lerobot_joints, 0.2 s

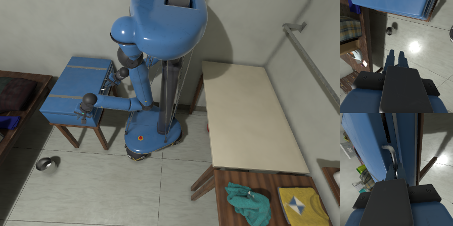R joints -36 -29 113 -33 -50 140, 378 -116 171, 71 0 -70, -70 -1 -71, 10. L joints 18 -16 131 9 -86 -107, 419 289 280, 50 0 -86, -86 0 -50, 14. Torso joints 568. Base. Camera -73 859 1215, -6 -58 -81, -99 -4 10
{"right_j1.pos": -35.9, "right_j2.pos": -28.7, "right_j3.pos": 113.0, "right_j4.pos": -33.3, "right_j5.pos": -49.7, "right_j6.pos": 139.6, "right_grip.pos": 11, "left_j1.pos": 18.1, "left_j2.pos": -16.2, "left_j3.pos": 131.2, "left_j4.pos": 9.0, "left_j5.pos": -86.0, "left_j6.pos": -106.6, "left_grip.pos": 15, "t1.pos": 568.1, "forward.pos": 0.0, "left.pos": 0.0, "turn_left.pos": 0.0}

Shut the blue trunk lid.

{"right_j1.pos": -36.1, "right_j2.pos": -28.8, "right_j3.pos": 112.5, "right_j4.pos": -33.7, "right_j5.pos": -49.5, "right_j6.pos": 140.6, "right_grip.pos": 7, "left_j1.pos": 18.1, "left_j2.pos": -16.3, "left_j3.pos": 131.3, "left_j4.pos": 9.0, "left_j5.pos": -86.0, "left_j6.pos": -106.6, "left_grip.pos": 15, "t1.pos": 568.3, "forward.pos": -0.2, "left.pos": 0.0, "turn_left.pos": 0.0}
